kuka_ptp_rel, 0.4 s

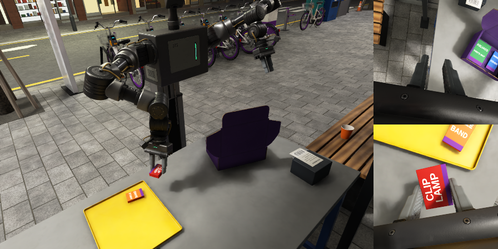R joints 92 55 -116 109 -73 -21 28, 468 -451 98, 12 -25 -96, -90 -44 0, 45. L joints 130 44 -113 135 -72 -4 -6, 491 270 357, 47 -4 -88, -8 -100 0, 25. Torso joints 774. Base. Camera 1166 -811 747, -69 53 -50, 63 77 -7

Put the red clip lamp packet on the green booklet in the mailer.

R: PTP_REL {A1 4.66, A2 -16.10, A3 -4.38, A4 7.12, A5 0.52, A6 1.03, A7 7.74}
R: GRIP(39.9)
L: PTP_REL {A1 0.34, A2 -0.01, A3 0.06, A4 0.11, A5 -0.06, A6 0.30, A7 0.13}
SET_torso({t1 -1.6})
